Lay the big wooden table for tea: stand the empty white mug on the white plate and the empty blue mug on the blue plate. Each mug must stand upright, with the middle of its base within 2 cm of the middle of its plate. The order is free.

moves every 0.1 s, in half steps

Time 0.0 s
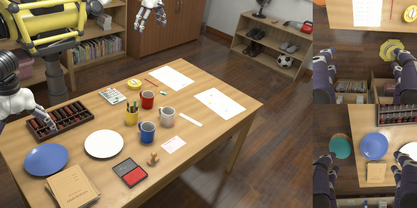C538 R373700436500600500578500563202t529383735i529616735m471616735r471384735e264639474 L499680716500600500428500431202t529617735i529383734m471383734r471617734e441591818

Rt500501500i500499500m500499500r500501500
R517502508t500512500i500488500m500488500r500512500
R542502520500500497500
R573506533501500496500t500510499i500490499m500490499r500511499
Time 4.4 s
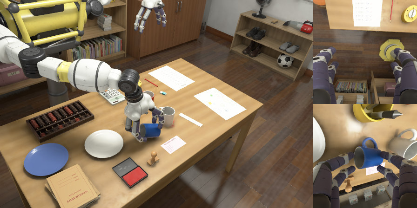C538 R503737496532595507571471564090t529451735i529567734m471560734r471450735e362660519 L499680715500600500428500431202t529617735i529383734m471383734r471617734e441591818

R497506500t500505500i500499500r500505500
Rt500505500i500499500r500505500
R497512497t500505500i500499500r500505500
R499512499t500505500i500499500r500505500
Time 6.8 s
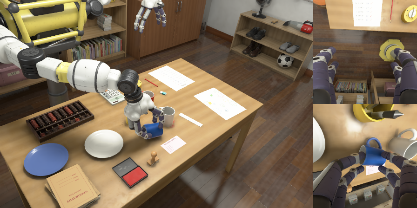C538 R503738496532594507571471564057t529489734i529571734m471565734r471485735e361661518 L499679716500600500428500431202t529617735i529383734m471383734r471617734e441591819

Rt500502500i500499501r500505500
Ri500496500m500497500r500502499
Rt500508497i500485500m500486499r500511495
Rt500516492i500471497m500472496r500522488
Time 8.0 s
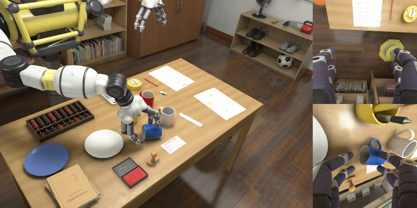C538 R498738494544589511567459562089t530446735i529561734m471562735r471444735e347665503 L499680716500600499428499431202t529617735i529383734m471383734r471617734e441592819

R453484480505498491500m500502500
R453476480505498494500i500499500m500498500
R467478486503492494500i500499500m500497500r500499500
R484484493498486490500
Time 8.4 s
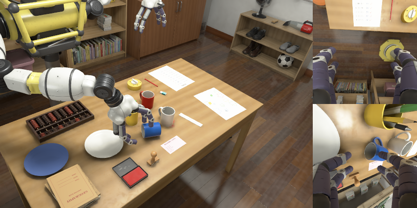C538 R491734491549586513563455564095t530440735i529561734m471561735r471440735e333666493 L499679715500600499428499431202t529617735i529383734m471383734r471617734e441592819

R497490500494478486500
R503492500492472482500
R503492500492470482500
R504492498491470480500
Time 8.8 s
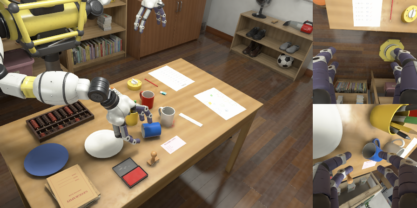C538 R492731491556581518543453577095t530440735i529561735m471560735r471440735e328670490 L499679715500600499428500431202t529617735i529383734m471383734r471617734e441592819

R506494500491470480500
R508498500492470479500
R510498501492470479500
R510498501491470478500
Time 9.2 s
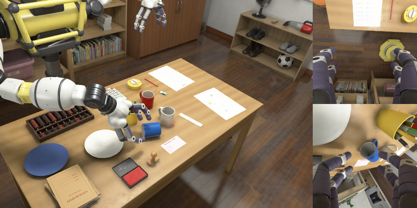C538 R493730491562574526517454587095t530440735i529561735m471560735r471440735e326676489 L499680715500600500428500431202t529617735i529383734m471383734r471617734e441592819

R510496501491470478500
R508498500489470479500
R510498501491472480500
R510498501492472479500
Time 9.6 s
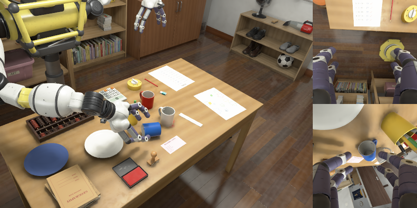C538 R495729492565567536491460591095t530440735i529561735m471560735r471440735e326682491 L499680715500600500428500431202t529617735i529383734m471383734r471617734e441592819

R510498501492470479500
R510498498489470479500
R510498501489476482500
R510496501494482486500
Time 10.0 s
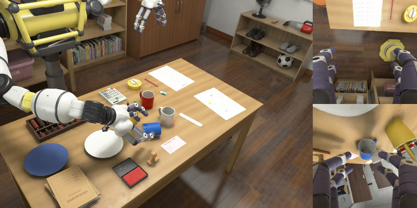C538 R497728493566560545467469589095t530440735i529561735m471560735r471440735e331686494 L499680716500600500428500431202t529617735i529383734m471383734r471617734e441591818

R506498500497490492500
R503500500498496496500
hold
hold
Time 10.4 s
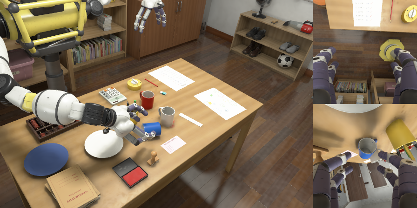C538 R498728493566558547463471588095t530440735i529561735m471560735r471440735e333687496 L499679716500600500428500431202t529617735i529383734m471383734r471617734e441592818

Rt500506500i500507500m500507500r500506500
Rt500516500i500515500m500515500r500510500
Rt500516500i500515500m500515500r500510500
Rt500516500i500513500m500514499r500510500
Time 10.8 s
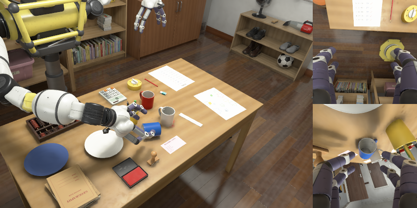C538 R498728493566559547464471588093t530456735i529575735m471574735r471449735e332687496 L499680716500600500428500431202t529617735i529383734m471383734r471617734e441592819

Rt500510500r500510500
Rm500505500r500510500
Ri500502500r500510500
hold
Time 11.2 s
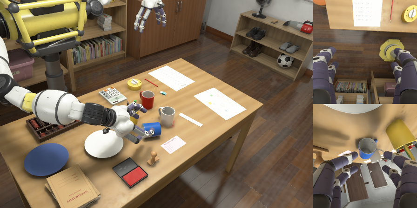C538 R498728493566559547464471588091t530464735i529580735m471581735r471461735e332687496 L499680716500600500428500431202t529617735i529383734m471383734r471617734e441592819

hold
hold
R511518502
R523536505
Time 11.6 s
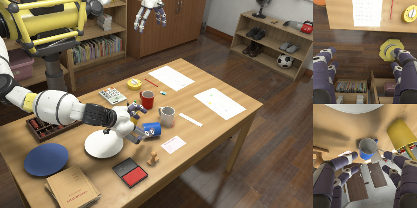C538 R499730493566559547463471588091t530464735i529580735m471581735r471464735e333687496 L499679716500600500428500431202t529617735i529383734m471383734r471617734e441592818

R533548514501502499500
R536544520
R533534520
R530524517499502499500
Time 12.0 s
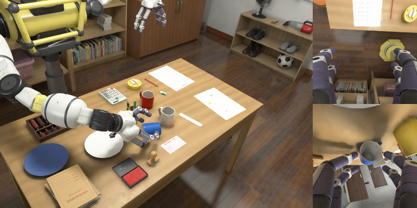C538 R506738496567557547464470588091t530464735i529580735m471581735r471464735e340690502 L499679715500600500428500431202t529617735i529383734m471383734r471617734e441591818

R525518515
R515512511
R507506504
hold
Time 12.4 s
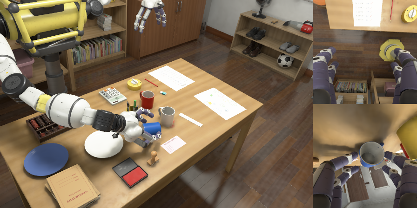C538 R509741498567557547464471588091t530464735i529580735m471581735r471464735e343691505 L499680715500600500428500431202t529617735i529383734m471383734r471617734e441592818

hold
hold
Rt500512501i500486500
Rt500509503i500485500
Rt500510502i500485500
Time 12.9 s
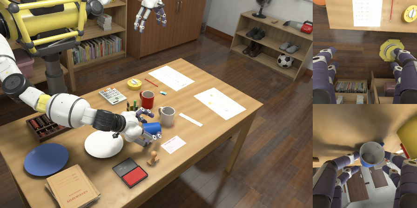C538 R509741498567558546464471589075t530471736i529571735m471581735r471464735e343691505 L499680716500600500428500431202t529617735i529383734m471383734r471617734e441592819

Rt500512500i500485499
Rt500515498
Rt500518496
Rt500522493
